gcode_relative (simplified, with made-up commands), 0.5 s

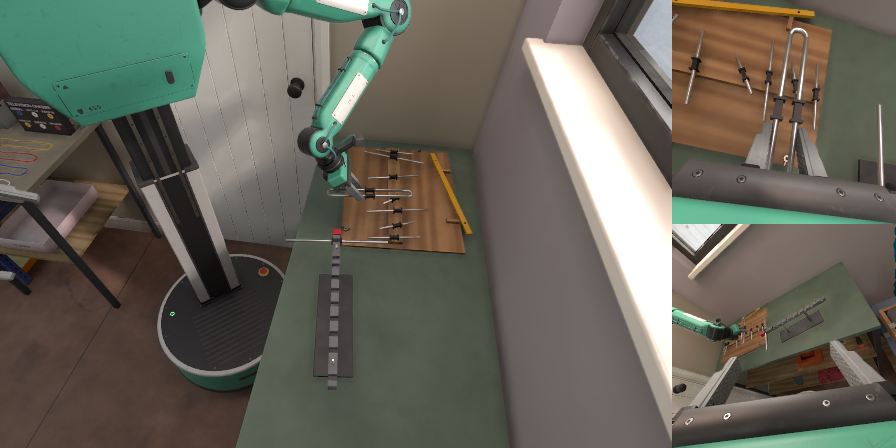R 364 -234 471, 33 82 -47, 74 -53 -41, 110. L 278 450 151, 30 49 -82, 85 -53 0, 29. Base. Camera 911 -9 908, -56 34 -76, 51 86 1

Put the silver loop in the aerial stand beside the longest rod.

T1 G91 G1 X-0.1 Y-0.3 Z0.0
T2 G91 G1 X69.7 Y-99.4 Z15.8 A0.0 B0.0 C0.0 S0.0
